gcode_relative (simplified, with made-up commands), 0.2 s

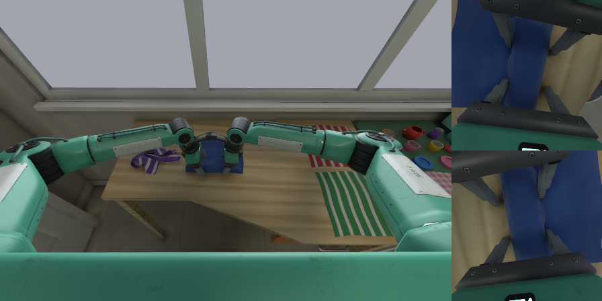R 551 5 758, 0 25 -97, 100 1 0, 81. L 547 94 759, -1 -26 -96, -100 -1 1, 81. Base. Head 0 52. Camera 131 0 1396, 61 0 -79, 0 -100 0

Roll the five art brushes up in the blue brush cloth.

T1 G91 G1 X-2.0 Y-0.5 Z-0.1 A0.0 B-0.5 C0.0 S77.9
T2 G91 G1 X-2.7 Y0.2 Z0.0 A0.0 B0.0 C0.0 S77.5
